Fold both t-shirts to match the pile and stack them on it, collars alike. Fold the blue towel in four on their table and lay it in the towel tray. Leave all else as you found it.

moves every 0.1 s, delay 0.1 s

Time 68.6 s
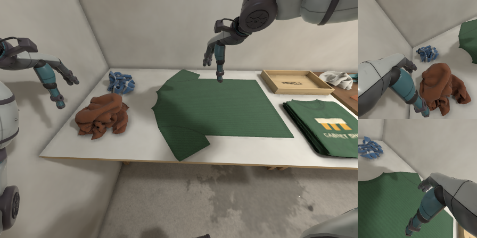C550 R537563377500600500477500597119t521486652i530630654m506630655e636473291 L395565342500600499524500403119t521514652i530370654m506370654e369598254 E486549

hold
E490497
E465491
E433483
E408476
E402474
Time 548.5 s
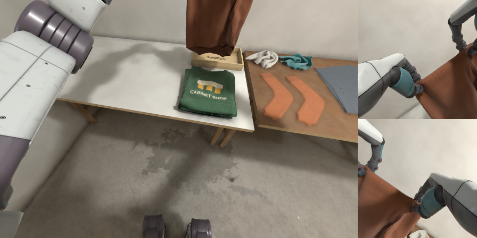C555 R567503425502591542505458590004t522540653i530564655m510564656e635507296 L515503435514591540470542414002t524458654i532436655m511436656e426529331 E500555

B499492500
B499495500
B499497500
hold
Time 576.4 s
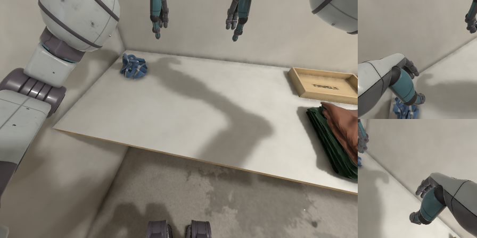C554 R558546397499599514496486599062t521517653i530599654m506599654e643524289 L481546405503599514476514404063t521484653i530401655m506400654e394559318 E501554

E533467
hold
hold
hold
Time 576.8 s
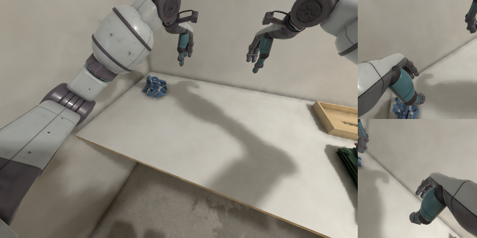C545 R582549384502599514511486598062t521517653i530599654m506599654e650527263 L507549403505599513462514409063t521484653i530401655m506400654e408562330 E510545

hold
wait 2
B499499501
B497494510
B493485524
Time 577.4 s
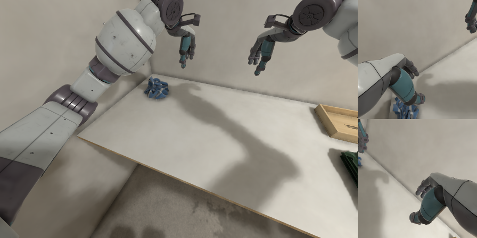C545 R583549383502599514512486598062t521517653i530599654m506599654e650527263 L508550403506599513461514409063t521484653i530401655m506400654e409562330 E510545

B490477538
B488474543
B489476539
B492483528
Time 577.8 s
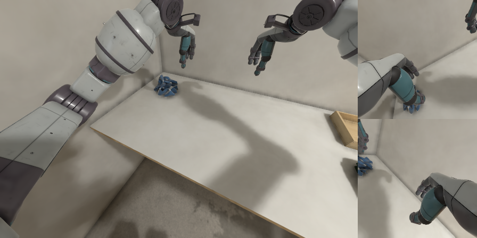C545 R583549383502599514512486598062t521517653i530599654m506599654e650527263 L508549403506599513461514409063t521484653i530401655m506400654e409562330 E510545

hold
hold
hold
hold
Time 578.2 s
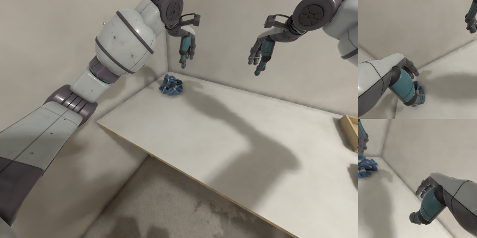C545 R583550383502599514512486598062t521517653i530599654m506599654e650527263 L508550403506599513461514409063t521484653i530401655m506400654e409562330 E510545

hold
hold
hold
hold
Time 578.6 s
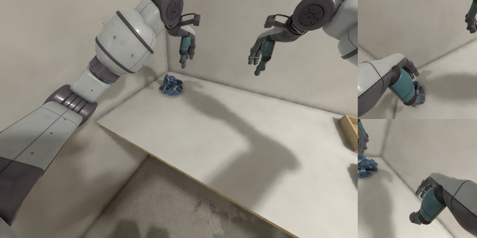C545 R583549383502599514512486598062t521517653i530599654m506599654e650527263 L508549403506599513461514409063t521484653i530401655m506400654e409562330 E510545

Rt500501500 Lt500499500
R499500500t500504500i500496500m500496500 L498500502501501500500t500496500i500504500m500504500
R498501500i500498500m500499500 L496501503502502501500t500495500i500505500m500505500
R494502501500499500500t501515498i500491499m500495499 L491503507503503501500t500495500i500505500m500505500
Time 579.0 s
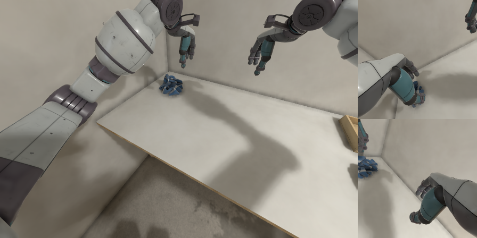C545 R582550383502599514512486598057t521519653i530596654m506597654e650527263 L507550404505599514460515410057t521481653i530404655m506404654e408562330 E510545

R491504503t500502500i500498500m500498500 L488504511505504502500i500502500m500501500
R488506504499499500500t500505500i500496500m500497500 L483506516507506502500t501489498i500507499m500503499
R485508505499498500500t500495501i500502501m500499501 L481508518509507503500t500499500i500501500m500501500
R483509505499498500500 L479510520510508503500t500496500i500504500m500503500
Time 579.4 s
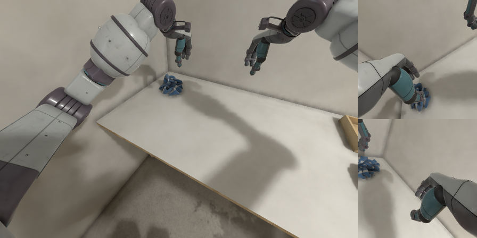C545 R578552385501599513510487599048t521525653i530593654m506594654e648528266 L501552410503597523453522415044t522473652i530409654m506407654e402564327 E510545

R481510505499498500500 L480511519510509503500t499504501i500498501m500500501
R480511505t500498500 L480512520510509503500
R479512505499498500500e492501511 L481512520510509503500i500498500
R478512506 L483513519511508503500
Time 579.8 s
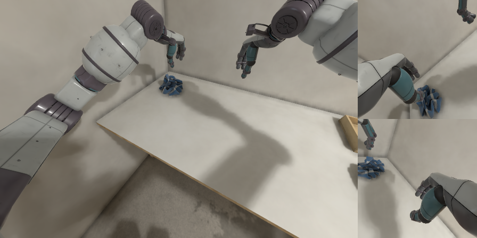C545 R570557387501599512507488599052t522522653i530594655m506594655e645530271 L493557419502593536441530425049t521476653i530408655m506407655e394567322 E510545

R477512506500498500500 L484514519511508503500t500501500
R476514506499498500500 L485516518510509503500
R476514507499498500500 L486515518510509503500
R475515507499498500500 L486516519509508503500
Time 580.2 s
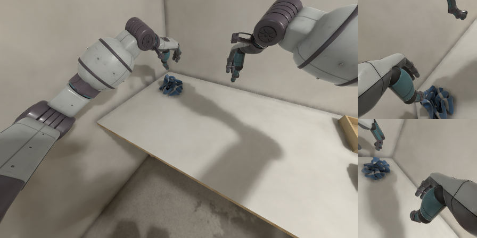C545 R560562390501599511505489599052t521522653i530594655m506594655e640532278 L486562427503587549431537438049t521477653i530407655m506407655e388571318 E510545

R473516507499497500500e486504516 L488517519508506502500
R470518508499497500500e485504517 L488518520505504501500
R468519509499496500500e483506518 L490521520e498504498
R466520510499495500500e481509519 L491522521
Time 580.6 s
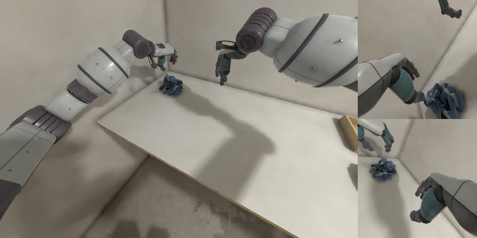C545 R548569393500600509500491600052t521522653i530594655m506594655e633533285 L482569435504583555426540446050t521477653i530407655m506407655e386573316 E510545

R467520510499495500500e481509518 L492521520
R468522508499496501500e481510517 L494522517
R469520508500497501500e481509516 L496519516
R473517507500497500500 L497516513
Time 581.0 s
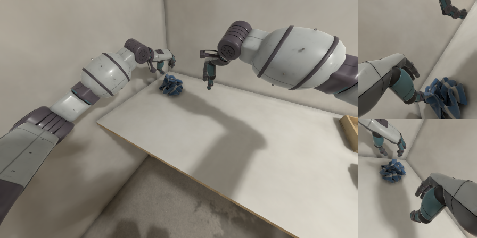C545 R534577396499600507494493600052t521522653i530594655m506594655e625537292 L479578443504583555426540446050t521477653i530407655m506407655e388574316 E510545

R479514505500497500500 L498514510
R487509504 L499509506
R492505502 L501505503
R496502501 L500502501
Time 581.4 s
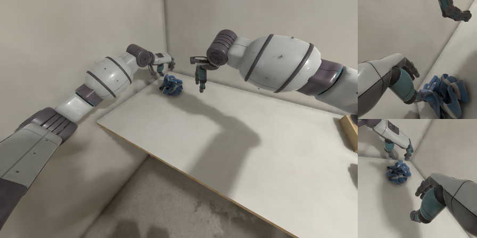C545 R528582398499600507492493599052t521522653i530594655m506594655e621539295 L478582446504583555426540446050t521477653i530407655m506407655e390576317 E510545

hold
R500500500
hold
hold
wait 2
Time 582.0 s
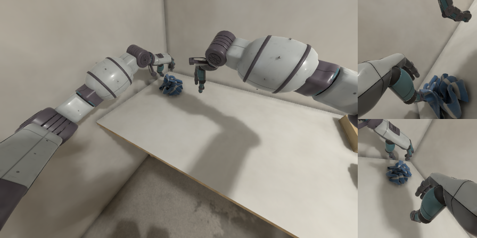C545 R527582398499600507492493599052t521522653i530594655m506594655e621540296 L478582446504583555426540446050t521477653i530407655m506407655e389576317 E510545

R500499499
hold
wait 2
L501503502
L501507505
